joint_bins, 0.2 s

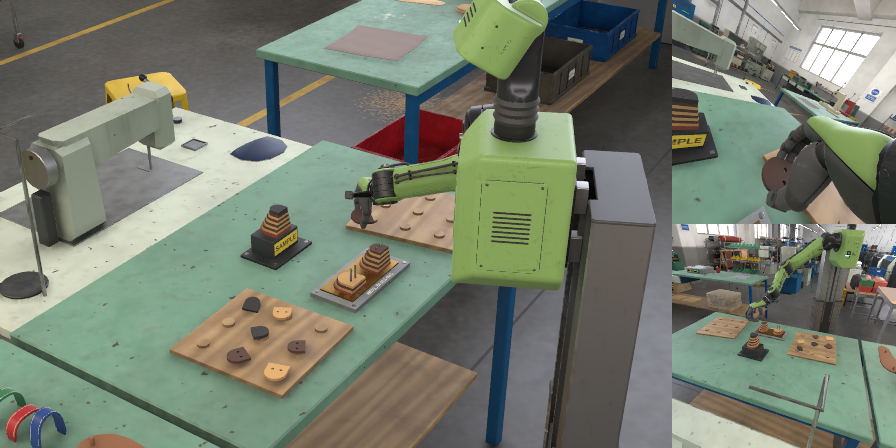R joints -12 56 70 -46 96, 371 -697 118, 19 -25 -95, 23 -93 29, 43, tips 15 14 124, 24 71 126, 7 74 125, -10 43 56. Torso joints 892. Base. Camera 88 1384 1283, 14 -86 -49, -99 -16 -1

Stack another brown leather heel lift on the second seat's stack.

150 113 137 71 141 76 128 128 128 128 128 128 128 128 128 128 128 128 128 128 128 128
